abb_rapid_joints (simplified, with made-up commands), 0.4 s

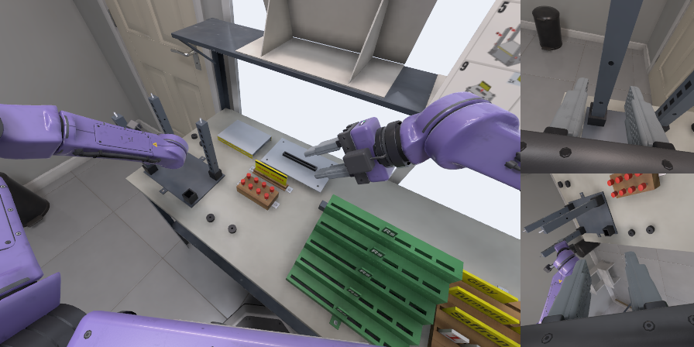R joints 115 69 90 133 -52 -63 -58, 412 -81 337, 31 65 -69, -49 -51 -70, 40. L joints 131 35 19 106 -101 -93 -17, 575 444 174, 45 79 -41, 87 -50 0, 43. Torso joints 739. Base. Head 6 52. Camera 126 8 649, 62 6 -78, 10 -99 0
T_ROB_R: MoveAbsJ [114.8,68.5,89.9,132.9,-51.8,-63.5,-57.8], v10, fine, tool0;
T_ROB_R: g_MoveTo 39.7;
T_ROB_L: MoveAbsJ [130.7,35.3,19.0,106.4,-100.6,-92.6,-17.4], v10, fine, tool0;
T_ROB_L: g_MoveTo 42.7;
Set_torso [739.1];
Set_base [0.0,0.0,0.0];
Set_head [5.7,51.6];

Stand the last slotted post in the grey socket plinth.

T_ROB_R: MoveAbsJ [116.3,76.3,86.9,135.6,-46.7,-66.1,-43.8], v100, fine, tool0;
